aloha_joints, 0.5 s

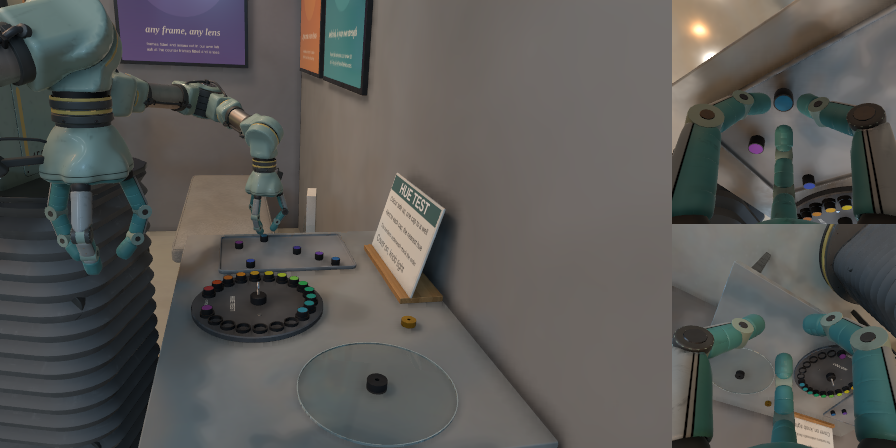R joints 96 67 -73 126 -125 134 85, 361 -320 254, 0 0 -100, -30 95 0, 39, tips 0 -28 147, 24 14 147, -24 14 147. L joints 73 71 -88 115 -130 95 34, 395 379 45, 0 0 -100, 95 30 0, 28, tips 0 22 146, 19 -11 146, -19 -11 146. Torso joints 257. Base. Camera 676 -838 491, -7 94 -33, 99 9 5
[1.275, 1.241, -1.544, 2.014, -2.263, 1.651, 0.599, 0.20, 0.000, 0.022, 0.146, 0.019, -0.011, 0.146, -0.019, -0.011, 0.146, 1.670, 1.168, -1.281, 2.208, -2.175, 2.345, 1.480, 0.28, 0.000, -0.028, 0.147, 0.024, 0.014, 0.147, -0.024, 0.014, 0.147, 0.257, 0.000, 0.000, 0.000]

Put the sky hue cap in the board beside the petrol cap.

[1.270, 1.240, -1.546, 2.012, -2.266, 1.646, 0.601, 0.19, 0.000, 0.021, 0.146, 0.019, -0.011, 0.146, -0.018, -0.011, 0.146, 1.671, 1.168, -1.281, 2.208, -2.175, 2.345, 1.480, 0.28, 0.000, -0.028, 0.147, 0.024, 0.014, 0.147, -0.024, 0.014, 0.147, 0.257, 0.000, 0.000, 0.000]
